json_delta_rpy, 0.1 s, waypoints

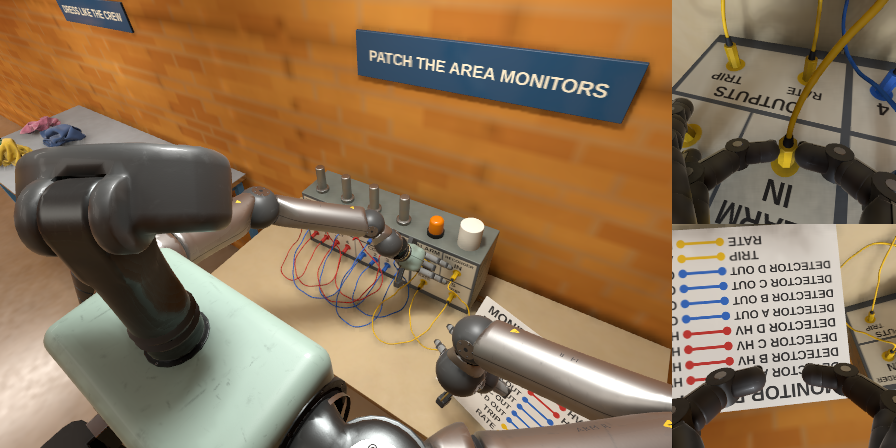R 460 -262 263, 57 -10 -82, 25 97 6, 26, tips 0 -23 129, 23 103 128, 0 21 131, -23 103 129. L 727 8 171, 54 -22 -81, 6 97 -22, 10, tips 0 17 129, 23 -78 145, 0 -11 131, -23 -78 145. Base. Camera 5 -287 1071, 56 48 -68, 59 -80 -9

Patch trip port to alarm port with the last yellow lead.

{"right": {"position": {"x": 0.0, "y": 0.0, "z": 0.1}, "thumb": {"thumb_x": 0.0, "thumb_y": -0.1, "thumb_z": -0.1}, "index": {"index_x": 0.0, "index_y": 0.6, "index_z": -0.6}, "middle": {"middle_x": 0.0, "middle_y": -0.3, "middle_z": -0.1}, "ring": {"ring_x": 0.0, "ring_y": 0.5, "ring_z": 0.3}}, "left": {"position": {"x": -9.7, "y": -4.6, "z": -1.1}, "rotation": {"roll": 0.0, "pitch": 0.3, "yaw": 0.3}, "grip": 0.18, "thumb": {"thumb_x": 0.0, "thumb_y": 7.6, "thumb_z": 0.1}, "index": {"index_x": 0.0, "index_y": -7.0, "index_z": -4.0}, "middle": {"middle_x": 0.0, "middle_y": -8.4, "middle_z": -0.9}, "ring": {"ring_x": 0.0, "ring_y": -7.0, "ring_z": -4.0}}, "base": {"forward": 0.0, "left": -0.3, "turn_left": 0.0}}
